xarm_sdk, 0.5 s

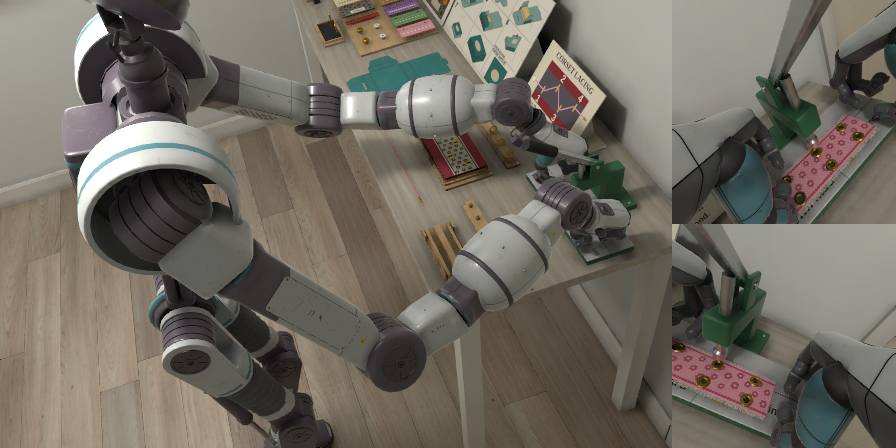R 811 -107 25, 1 16 -99, 100 -4 0, 7, tips 24 38 133, 26 78 136, 9 54 93. L 826 68 31, -4 -14 -99, -94 34 0, 8, tips 24 -38 133, 26 -79 135, 9 -54 93. Base. Camera 189 -1028 1293, 6 69 -72, 95 -26 -17
right.set_servo_cartesian([810.9, -107.5, 24.8, -180.0, -9.2, 87.6])
right.set_gripper_position(52)
right.move_thumb(23.7, 38.5, 133.4)
right.move_index(26.1, 78.3, 135.5)
right.move_middle(8.8, 54.1, 92.8)
left.set_servo_cartesian([826.1, 67.5, 31.0, -179.8, -8.2, -109.6])
left.set_gripper_position(54)
left.move_thumb(24.3, -38.3, 133.0)
left.move_index(26.1, -78.5, 135.4)
left.move_middle(8.9, -54.1, 93.1)
base.move(0.0, 0.0, 0.0)

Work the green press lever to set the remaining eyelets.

right.set_servo_cartesian([810.9, -107.5, 24.7, -180.0, -9.2, 87.6])
right.set_gripper_position(54)
right.move_thumb(23.7, 38.6, 133.4)
right.move_index(25.8, 78.2, 135.5)
right.move_middle(8.0, 54.2, 92.7)
left.set_servo_cartesian([827.4, 67.5, 21.4, -179.8, -8.2, -109.6])
left.set_gripper_position(58)
left.move_thumb(23.9, -37.6, 133.2)
left.move_index(26.2, -77.7, 135.7)
left.move_middle(8.9, -54.1, 93.2)
base.move(-0.1, 0.0, 0.0)
